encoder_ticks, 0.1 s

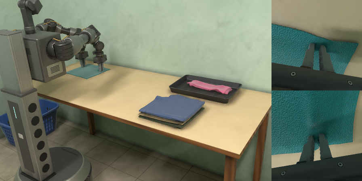R joints 95 -14 -130 44 -62 32 -111, 630 -13 16, 0 0 -100, 100 -7 0, 13. L joints 97 12 -126 62 -62 22 49, 646 208 16, 0 0 -100, 100 -8 0, 13. Torso joints 642. Base. Camera -1057 -1583 797, 74 54 -39, 57 -82 -6
3125,1888,570,2552,1342,2409,783,13,3153,2183,615,2749,1344,2298,2602,13,642,0,0,2048

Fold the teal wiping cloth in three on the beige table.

3122,1890,571,2555,1343,2404,784,6,3149,2184,615,2750,1347,2294,2603,7,641,0,0,2048
